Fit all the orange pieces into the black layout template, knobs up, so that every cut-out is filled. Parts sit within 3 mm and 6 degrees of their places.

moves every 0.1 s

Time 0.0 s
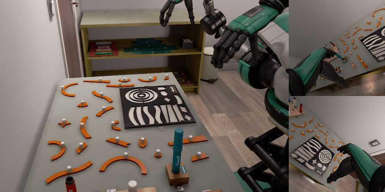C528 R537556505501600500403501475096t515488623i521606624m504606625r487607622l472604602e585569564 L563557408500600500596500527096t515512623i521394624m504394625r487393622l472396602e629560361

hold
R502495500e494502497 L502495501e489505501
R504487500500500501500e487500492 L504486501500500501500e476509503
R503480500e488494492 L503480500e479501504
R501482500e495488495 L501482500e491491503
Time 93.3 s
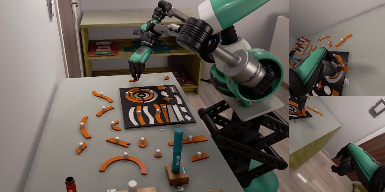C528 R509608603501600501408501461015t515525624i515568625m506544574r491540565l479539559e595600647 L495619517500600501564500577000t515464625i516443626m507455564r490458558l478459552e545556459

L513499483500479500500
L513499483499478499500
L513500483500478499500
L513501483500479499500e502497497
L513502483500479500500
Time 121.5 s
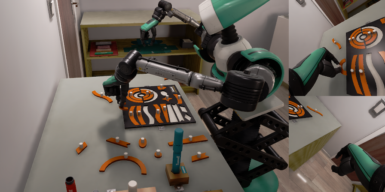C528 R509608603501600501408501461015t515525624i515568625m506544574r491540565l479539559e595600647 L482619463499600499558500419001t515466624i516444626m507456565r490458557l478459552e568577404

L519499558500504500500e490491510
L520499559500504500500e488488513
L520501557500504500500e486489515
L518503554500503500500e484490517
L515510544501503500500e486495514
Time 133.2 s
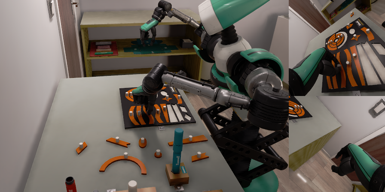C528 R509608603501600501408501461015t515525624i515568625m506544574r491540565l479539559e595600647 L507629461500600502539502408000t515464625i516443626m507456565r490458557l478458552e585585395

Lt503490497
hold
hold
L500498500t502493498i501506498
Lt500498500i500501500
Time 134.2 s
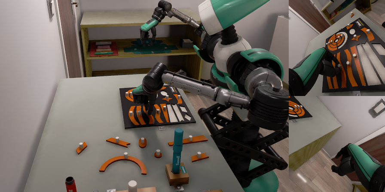C528 R509608603501600501408501461015t515525624i515568625m506544574r491540565l479539559e595600647 L507629461500600502539502408005t515467625i516440626m507456565r490458557l478458552e585585395

Lt500508499i499491499m500499504l501502503
Lm500499504r500502506l500501502
Li500496500m499499504r500501505l501502503
L501499500m500502505r500500504l501502503
L500493499500499500500m500502504r500500502l501501503
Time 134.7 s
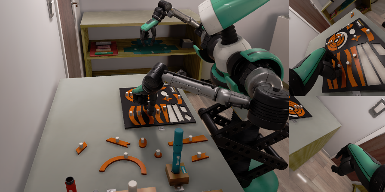C528 R509608603501600501408501461015t515525624i515568625m506544574r491540565l479539559e595600647 L507628461500600502539502408016t515475624i515432625m506456572r490459564l479461557e585585395

L498484498m500501503r500500502
L487481488500494500500l500500502
L472484475500487500500
L461491465499482500500m500500501
L456496461499480500500e489494506
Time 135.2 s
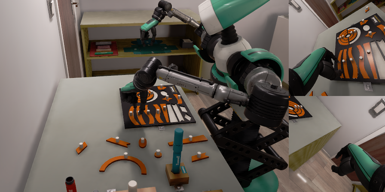C528 R509608603501600501408501461015t515525624i515568625m506544574r491540565l479539559e595600647 L496621451500600502555501417016t515475624i515432625m506457574r490459566l478462559e583584396

L455499460499479500500e487493506
L455499460499478501500e485493507
L455500460499478501500e482494509
L454500460499478501500e479494511
L454500460499478500500e475495513
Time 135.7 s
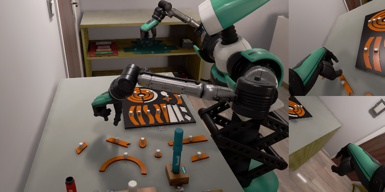C528 R509608603501600501408501461015t515525624i515568625m506544574r491540565l479539559e595600647 L473621431500600501582501442016t515475624i515432625m506457574r490459566l478462559e575580400

L454499460498479500500e473494517
L458501463498480501500
L462503467498482501500
L472506475499486501500
L481507484499491500500
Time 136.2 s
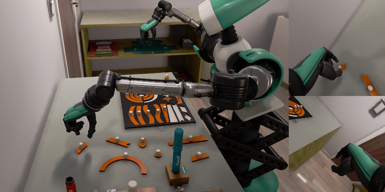C528 R509608603501600501408501461015t515525624i515568625m506544574r491540565l479539559e595600647 L455622415500600500595500469016t515475624i515432625m506457574r490459566l478462559e562580408

L491507492
L496505497499498501500
L499504499
hold
hold
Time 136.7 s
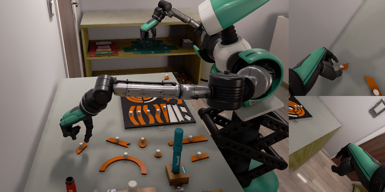C528 R509608603501600501408501461015t515525624i515568625m506544574r491540565l479539559e595600647 L453625413500600499596500472016t515475624i515432625m506457574r490459566l478462559e560581409

hold
L500508500
L500515500t500496500i500504500
L500516500
L500510500t500496500i500505500
L500505500t500496500i500505500
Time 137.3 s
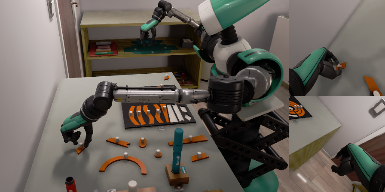C528 R509608602501600501408501461015t515525624i515568625m506544574r491540565l479539559e595600647 L453630413500600499596500472010t515471624i516435625m506457574r490459566l478462559e560583409

Li500505500
Lt499497500i500505500
Lt500497500i501505500
Lt500496500i501505500
Lt500496500i501505500
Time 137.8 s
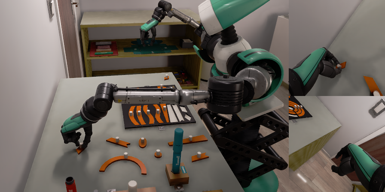C528 R509608603501600501408501461015t515525624i515568625m506544574r491540565l479539559e595600647 L453630413499600499596500472002t515467624i516442626m506457574r490459566l478462559e560583409

Lt500499500i500502499
Lt501495498i501506497m500500498r500500499l501499499
Lt501493498i501507497m500500497r500500497l501499497
Lt501492498i501507498m500500497
Lm500500497r500500497l500500497
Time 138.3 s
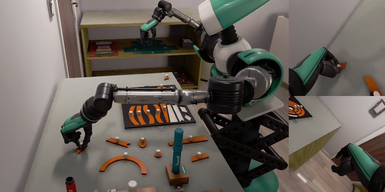C528 R509608603501600501408501461015t515525624i515568625m506544574r491540565l479539559e595600647 L453630413499600499596500472001t515466624i516444625m506456572r490459564l479461557e560583409

Lm500500497r500500497l500500498
Lm500500497l500499498
L500494500m500500497r500500497l501499498
L500485500
L505475507m500500497r500499498l500499498e505488499
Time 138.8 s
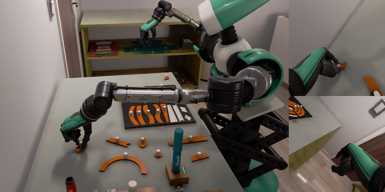C528 R509608602501600501408501461015t515525624i515568625m506544574r491540565l479539559e595600647 L453628413499600499596500472001t515466624i516444625m507456567r490459559l479460553e560583409

L515469518e515482493
L526473529e524483487
L533482538m500499499r500499499e529485485
L535494539
L531499536
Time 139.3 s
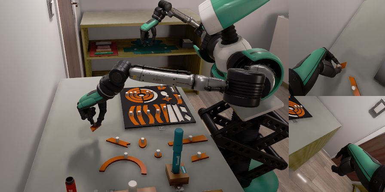C528 R509608603501600501408501461015t515525624i515568625m506544574r491540565l479539559e595600647 L465618427499600499596501472001t515466624i516444625m507455565r490458558l478459552e571575403

L523500527
L515500518
L509500510
L505500505
L502499502
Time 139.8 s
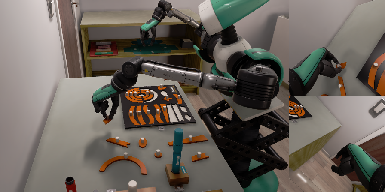C528 R509608603501600501408501461015t515525624i515568625m506544574r491540565l479539559e595600647 L473618436499600499596500472001t515466624i516444625m507455565r490458558l478459552e575575401

hold
hold
B498502500
B490510501
B480520501
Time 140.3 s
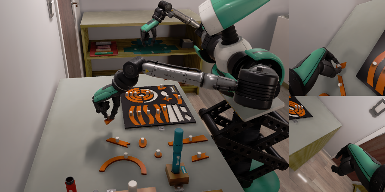C528 R510609601501600501408501461015t515525624i515568625m506544574r491540565l479539559e596600646 L474618435500600498596500472001t515466624i516444625m507455565r490458558l478459552e577575400

L503498498501500500500 B471530502
B465535502
B463537502
B466534502
B474527502
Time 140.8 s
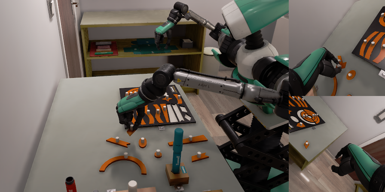C528 R531607585500600501408501460015t515525624i515568625m506544574r491540565l479539559e614600632 L495618418499600500596500472001t515466624i516444625m507455565r490458558l478459552e596575386

B483517501
hold
hold
hold
hold
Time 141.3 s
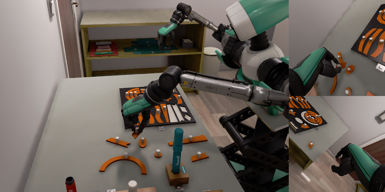C528 R533608583501600501408501460015t515525624i515568625m506544574r491540565l479539559e619600628 L498618417500600499596500472001t515466624i516444625m507455565r490458558l478459552e601575382

hold
hold
hold
hold
L506500508500497500500
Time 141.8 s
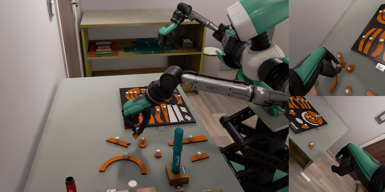C528 R533608583501600501408501460015t515525624i515568625m506544574r491540565l479539559e619600628 L498618416500600499596500473001t515466624i516444625m507455565r490458558l478459552e601575382

L514499516500494500500
L525499529499490500500
L532500538499487499500
L537501545500485499500e506496499
L538501546500484499500
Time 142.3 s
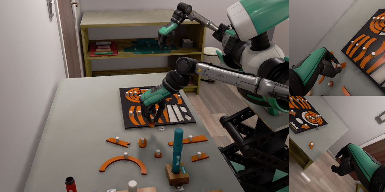C528 R533608583501600501408501460015t515525624i515568625m506544574r491540565l479539559e619600628 L512618434500600499600500493001t515466624i516444625m507455565r490458558l478459552e605573381

L539501547500483499500
L539499548499483499500e487488510
L539500548500483499500
L539500547500483498500
L538502546500483498500
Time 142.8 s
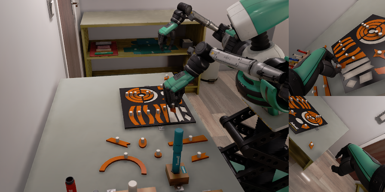C528 R533608583501600501408501460015t515525624i515568625m506544574r491540565l479539559e619600628 L531618457501600499598499522001t515466624i516444625m507455565r490458558l478459552e599566387

L537504545500484498500e474473534
L530511537500487499500e477478532
L521516526500491499500
L511517513501495499500
L504513504501498499500
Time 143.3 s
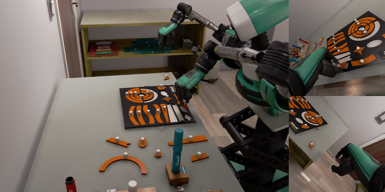C528 R533608583501600501408501460015t515525624i515568625m506544574r491540565l479539559e619600628 L543625471502600499593498538001t515466624i516444625m507455565r490458558l478459552e588558400

L501508500
hold
L500501500
L500501500
hold
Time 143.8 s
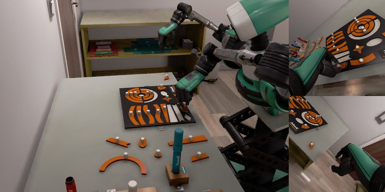C528 R533608583501600501408501460015t515525624i515568625m506544574r491540565l479539559e619600628 L543626471503600499592498538001t515466624i516444625m507455565r490458558l478459552e587559400

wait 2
L500500500
L500502500500500501500
L500503501500500503500
L500504501
L500503501
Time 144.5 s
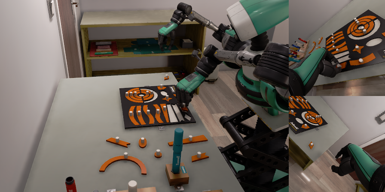C528 R533608583501600501408501460015t515525624i515568625m506544574r491540565l479539559e619600628 L542628472500600499592500538001t515466624i516444625m507455565r490458558l478459552e587559401

L500504500
L500504500
L500503500
hold
L500500500
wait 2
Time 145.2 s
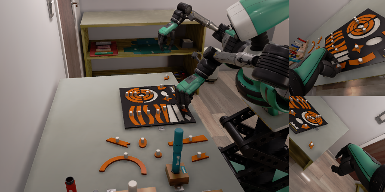C528 R533608583501600501408501460015t515525624i515568625m506544574r491540565l479539559e619600628 L542629472500600499593500538001t515466624i516444625m507455565r490458558l478459552e586560401

L501499500t500496499i500503499
L501498500t500499500i500501500
L500497500t500501500i500499500
L500498500t500502500i500498500
Lt500502500i500498500
Lt501503500i500497500
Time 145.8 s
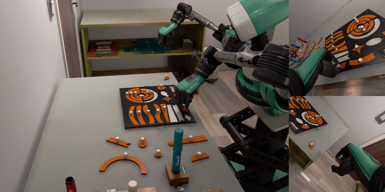C528 R533608583501600501408501460015t515525624i515568625m506544574r491540565l479539559e619600628 L542629472500600499593500538004t515468624i516442626m507455565r490458558l478459552e586560401

Lt500508500i499491500m500500502r500501502l500501502
Lt500506500i499491500m500499504r500502504l500501504
Lm500501506r500503504l500501503
Lm500500504r500502503
L500499500r500500502l500500502
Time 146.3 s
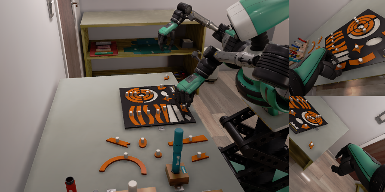C528 R533608583501600501408501460015t515525624i515568625m506544574r491540565l479539559e619600628 L542629472500600499593500538016t515474624i515432626m507456570r490461562l478460555e586560401

L500491499m500500502r500500502
L500482495499500500500r500500502e509493497
L500480479497499499500r500500502l500500502e515502485
L500484461495497498500m499500502e520514472
L499492447494496497500r500499502l501501502e527520465
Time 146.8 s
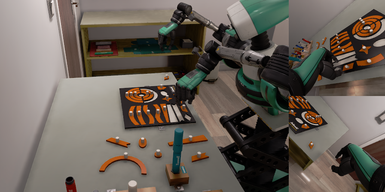C528 R533608583500600501408501460015t515525624i515568625m506544574r491540565l479539559e619600628 L542623466501600497592501539016t515475625i515432626m507456572r490461565l478460558e592561395

L498496441494496497500
L499499440493496497500m500501501
L500499441493496497500
L499501445493496498500e531519479
L499503452494496498500
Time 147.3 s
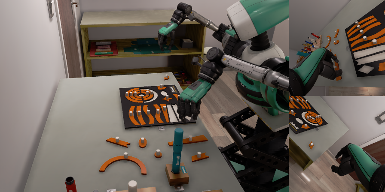C528 R533608583501600501408501460015t515525624i515568625m506544574r491540565l479539559e619600628 L542621434507599486589500546015t515475625i515432626m506457574r490460566l479461560e608572380

L499505465495497498500
L500507478e508517493
L500507490
L500505496499500500500
L500502499
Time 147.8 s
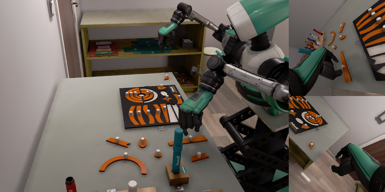C528 R533608583501600501408501460015t515525624i515568625m506544574r491540565l479539559e619600628 L542624423510598482588500548015t515475625i515432626m506457574r490460566l479461560e613578377

L500501500
hold
hold
hold
L500508501t500494500i500506500
L500515502
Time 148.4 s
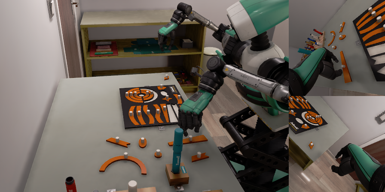C528 R533608583501600501408501460015t515525624i515568625m506544574r491540565l479539559e619600628 L542625423509598481588501548014t515473625i515433626m506457574r490460566l479461560e613578377

L500516501i500507500
L500510501t500495500i500507500
L500505500t500495500i501507500
Lt500495500i501507500
Li501506500
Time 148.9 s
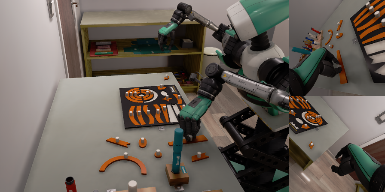C528 R533608583501600501408501460015t515525624i515568625m506544574r491540565l479539559e619600628 L542630424509598481588501548002t515466625i516442627m506457574r490460566l479461560e612580377

Lt501496499i501506498m500500499r500500499
Lt501492497i502509496m500500497r500500497l500500497
Li501508496
Lt501489497i501510497m500500497r500500497l501500497
Lt501490498m500500497r500500497l501499498
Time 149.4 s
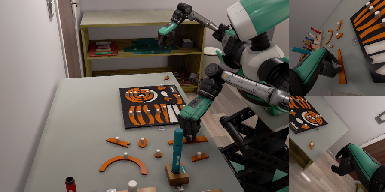C528 R533608583501600501408501460015t515525624i515568625m506544574r491540565l479539559e619600628 L542631423510598481588501548000t515465624i516444626m506457571r490460563l479461557e612580377

Lm500500497r500500497l501499498
hold
Lm500500497r500500497l500500498
hold
hold
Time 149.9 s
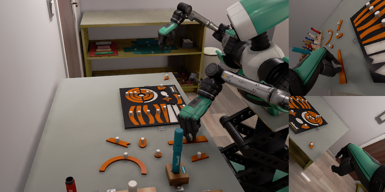C528 R533608583501600501408501460015t515525624i515568625m506544574r491540565l479539559e619600628 L542630423510598481588501548000t515465625i516444626m506457567r491460559l479460553e612580377

L500490500m500499498r499499499l500499499
L500481501500501500500
L499476507500507500500
L497478513500514500500r500499499
L496484516500519500500
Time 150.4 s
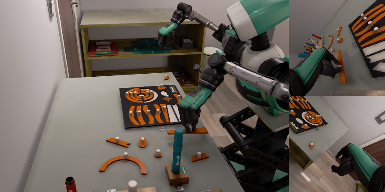C528 R533608583501600501408501460015t515525624i515568625m506544574r491540565l479539559e619600628 L541621427507598480593501537001t515465625i516444626m506456565r490459558l478459553e613578377

L496490517500521500500
L496495518500522500500e504499499
L496496518500522500500e503500499
L497497518500521500500e502501499
L497498517501521500500e503502499
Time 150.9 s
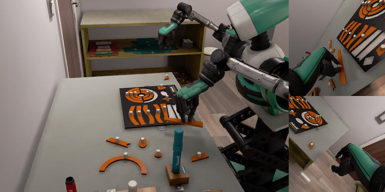C528 R533608583501600501408501460015t515525624i515568625m506544574r491540565l479539559e619600628 L539619436500598478600500500001t515465625i516444626m506456565r490459558l478459552e614578377

L496499517501521500500
L496499517501521500500
L496499517500521500500
L496499517500522500500
L496499517500522500500
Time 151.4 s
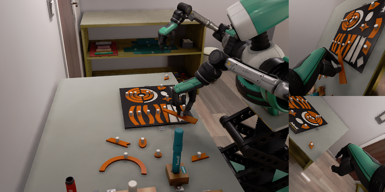C528 R533608583501600501408501460015t515525624i515568625m506544574r491540565l479539559e619600628 L536619444492598479593500463001t515465625i516444626m506456565r490459558l479459552e613578377

L496500517501521500500
L496500517501521501500
L495500516501521501500e496498502
L495500516500521500500
L495500516500521500500
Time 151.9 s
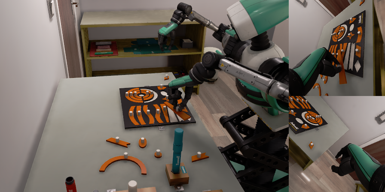C528 R533608583501600501408501460015t515525624i515568625m506544574r491540565l479539559e619600628 L533619453485598483574500433001t515465625i516444626m506456565r490459558l479459552e611578377

L496501517500521500500
L495502516501521500500
L496503516501521500500t503490497r500499500
L496505515501520500500
L497510513500516501500
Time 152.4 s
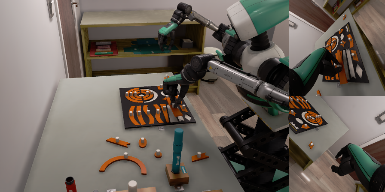C528 R533608583501600501408501460015t515525624i515568625m506544574r491540565l479539559e619600628 L531621461481598490545500411000t516465625i516444626m506456565r490458558l479459552e604579379

L497514509500511500500
L499512505500506500500
L500509501
L500505499
L500503499e501497501
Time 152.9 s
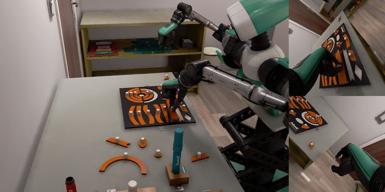C528 R533608583501600501408501460015t515525624i515568625m506544574r491540565l479539559e619600628 L530626463480598491539500408000t516465625i516444626m506456565r490458558l479459552e602581380

L500501500
L501501500
hold
L500500500
hold
Lt501490497
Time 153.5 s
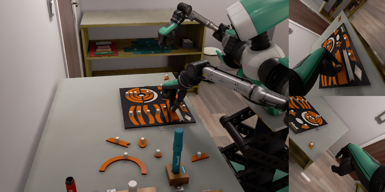C528 R533608583501600501408501460015t515525624i515568625m506544574r491540565l479539559e619600628 L530626463480598491539500408000t516465625i516444626m506456565r490458558l479459552e602580380

hold
L500501500500502500500
L499503500501505500500
L498504500501505499500
L499503500
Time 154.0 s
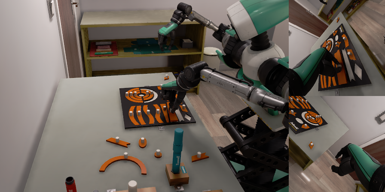C528 R533608583501600501408501460015t515525624i515568625m506544574r491540565l479539559e619600628 L530628463480598493534500406000t515465625i516444626m506456565r490458558l479459552e601581380

L500503501
L501504501
L500504500
L500499500
hold
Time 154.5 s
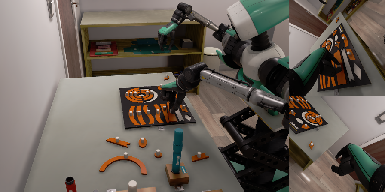C528 R533608583501600501408501460015t515525624i515568625m506544574r491540565l479539559e619600628 L530628463480598493534500406001t515466625i516444626m506456565r490458558l479459552e601581380

hold
hold
hold
L500500500
hold
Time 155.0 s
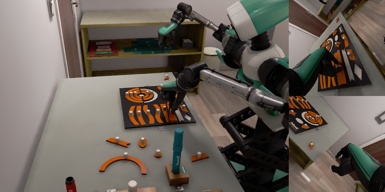C528 R533608583501600501408501460015t515525624i515568625m506544574r491540565l479539559e619600628 L530628463480598493534500406001t515466625i516444626m506456565r490458558l479459552e601581380

L500498499
L501497500
L500497500
hold
hold
hold
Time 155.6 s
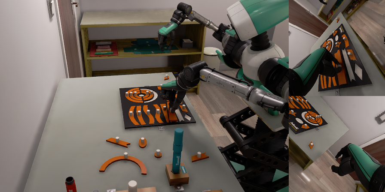C528 R533608583501600501408501460015t515525624i515568625m506544574r491540565l479539559e619600628 L530628463480598493534500406001t515466625i516444626m506456565r490458558l479459552e601581380

L501500500500499499500
L501500500500497498500
L500500500501497497500
L500501500
L500502500
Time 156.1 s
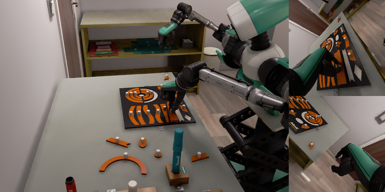C528 R533608583501600501408501460015t515525624i515568625m506544574r491540565l479539559e619600628 L530628463484598493537500407001t515466625i516444626m506456565r490458558l479459552e601581381

L500504500
L500504500
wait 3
L500501500
hold
hold
L500499500
L500497500
